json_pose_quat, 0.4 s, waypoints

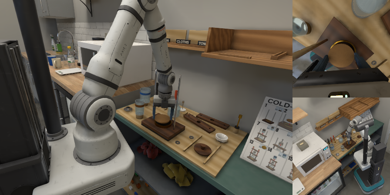R 435 142 84, 0 2 -100, 88 -48 -1, 83. Base. Camera -2 -472 520, 43 81 -40, 89 -46 4
{"arm": {"position": [0.435, 0.142, 0.084], "rotation": [0.007, -0.861, -0.508, -0.003], "gripper": 0.083}, "base": [0.000, 0.000, 0.000]}

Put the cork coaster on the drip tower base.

{"arm": {"position": [0.441, 0.141, 0.077], "rotation": [0.005, -0.863, -0.505, -0.001], "gripper": 0.072}, "base": [0.001, 0.000, 0.000]}
